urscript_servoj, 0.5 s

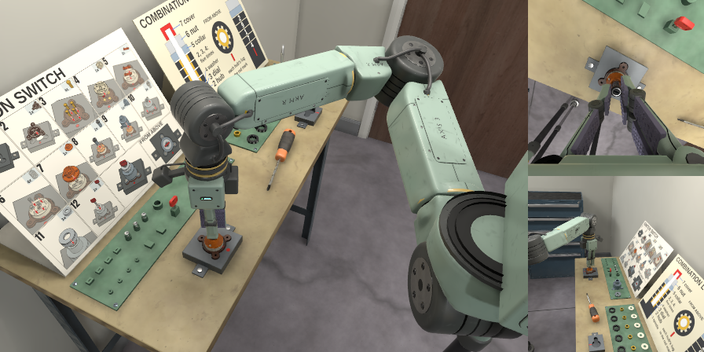R joints 68 104 -78 124 -72 92 30, 611 -25 899, 0 0 -100, 46 -89 1, 13. Torso joints 611. Base. Camera 359 332 1457, 28 -65 -71, -90 -43 4
servoj([1.1862, 1.8120, -1.3663, 2.1594, -1.2632, 1.6031, 0.5282])
rq_move(227)
set_torso([0.611])
set_base([0.000, 0.000, 0.0000])

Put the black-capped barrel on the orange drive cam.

servoj([1.1859, 1.8082, -1.3744, 2.1634, -1.2713, 1.5977, 0.5302])
rq_move(254)
set_base([0.000, 0.000, 0.0005])
